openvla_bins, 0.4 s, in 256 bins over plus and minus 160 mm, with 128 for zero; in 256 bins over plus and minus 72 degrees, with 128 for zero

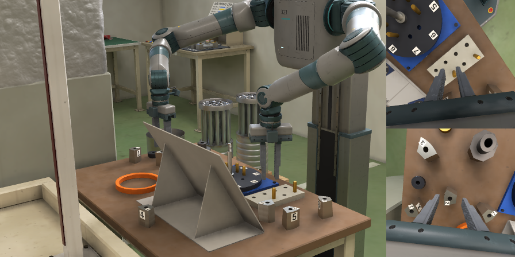R -117 66 2107, 3 96 28, 61 20 -76, 60. L 245 148 1750, 3 96 28, 100 -4 1, 29. Base. Camera 725, -3 -96 -28

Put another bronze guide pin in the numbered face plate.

128 128 128 128 128 128 120 131 135 121 128 128 128 58 128 128 128
